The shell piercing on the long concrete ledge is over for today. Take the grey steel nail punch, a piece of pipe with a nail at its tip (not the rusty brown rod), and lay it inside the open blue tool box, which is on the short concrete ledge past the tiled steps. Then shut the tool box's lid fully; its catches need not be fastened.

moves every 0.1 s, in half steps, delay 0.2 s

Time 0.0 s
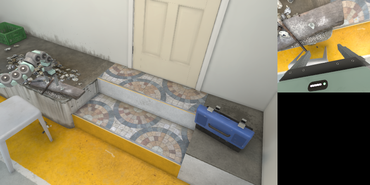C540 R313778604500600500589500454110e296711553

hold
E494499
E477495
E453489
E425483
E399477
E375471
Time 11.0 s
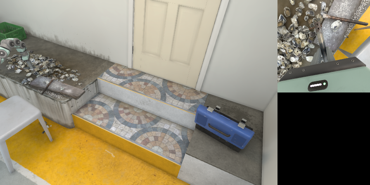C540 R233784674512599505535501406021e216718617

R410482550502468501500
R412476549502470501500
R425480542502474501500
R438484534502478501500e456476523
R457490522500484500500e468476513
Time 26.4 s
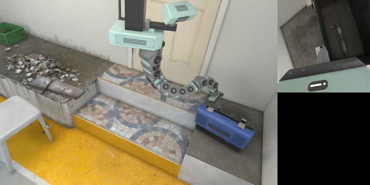C540 R684792556542590488436520426000e604732541

R527498472498498495500
R538498457498500492500
R551498442497500489500
R562498431496500486500
R567494425495500484500
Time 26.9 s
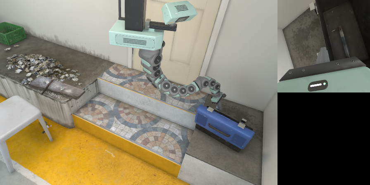C540 R690792552544589487437521425000e606732541

R568494424495500484500
R569494422494500485500
R571494423495500484500
R567492430497500485500
R558496434496502486500
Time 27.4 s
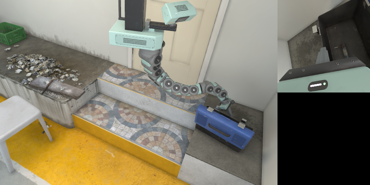C540 R707792532554583484440525424000e612731540

R549498454497502489500
R541502480498500492500
R532504504
R526508519
R519506522
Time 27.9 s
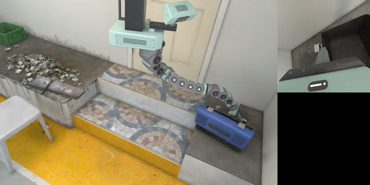C540 R722791519562576482442529424000e622726542

R518504521
R508502511
hold
hold
R496492495
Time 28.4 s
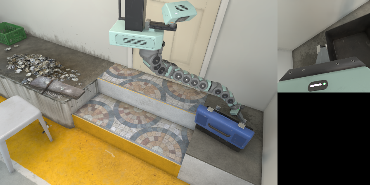C540 R727793523563576482442530424000e628720548

R492482489e488500493
R483468477e478502483
R475456467e466502471
R470444460503500495500e453502457
R469436457506500490500e440504439
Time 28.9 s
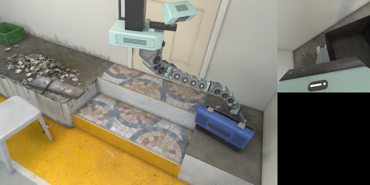C540 R725789521563576482442530424000e625721546

R471434458506500485500e438508423
R474436460508500486500e441504414
R477438464508500486500e447506403
R474436460509500484500e444508392
R465436453510500483540e437504391
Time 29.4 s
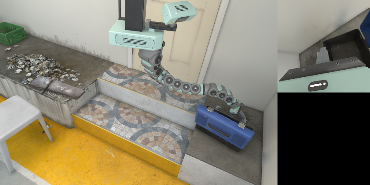C540 R717772510569570485445538426000e611722529

R456436443513498482540e431502390
R453434437515498481540e431498394
R450440435516498484540e430496405
R449450437517496487540
R450452438517496487540
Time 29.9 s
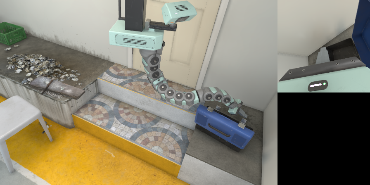C540 R707755498579560490452552429000e595722502

R451454433517498487535
R448456434517498487500
R442458428518496485500
R436462422519496483500
R430476421523496483500
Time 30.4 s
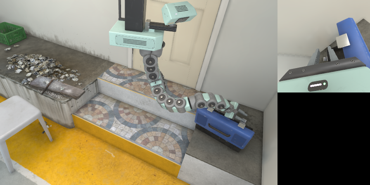C540 R693743483586552500460566436038e577721484

R422494422525494484500e439566461
R421514428527492485500e445576471
R423530436527492485500e449572480
R432554450528490486500e458572490
R444566461529490484500e471572498
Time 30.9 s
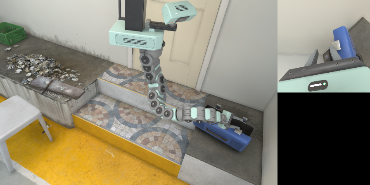C540 R675740464592537515474583451046e560733472

R456576480530490483500e481568505
R466578495529490484500
R478572511531492485500
R489560519531494485500
R497554530531492485500
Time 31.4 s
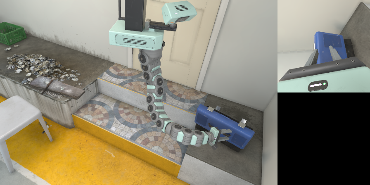C540 R661758457594517531491596474046e553752472

R499552534531492485500
R500550532529492489500
R501544531526494490500
R502534522518496492500
R501520514509496496500
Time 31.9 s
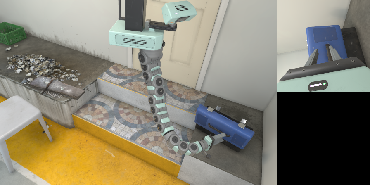C540 R659772464592493539506600503046e557762475

R500510504504498500500
hold
hold
hold
hold
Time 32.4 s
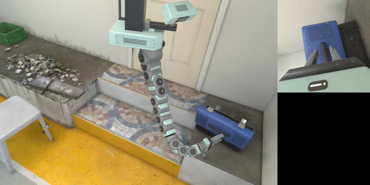C540 R660777467591485540511599513046e560763474

R507498508500500500494
R513494517
R518492524
R520490525
R518492521
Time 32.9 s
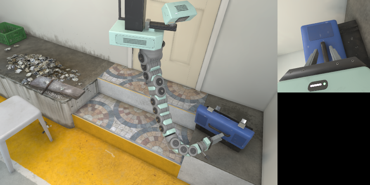C540 R661777469591486540510599513046e560764476

R513492517
R508496509
hold
hold
R498500499500500500460
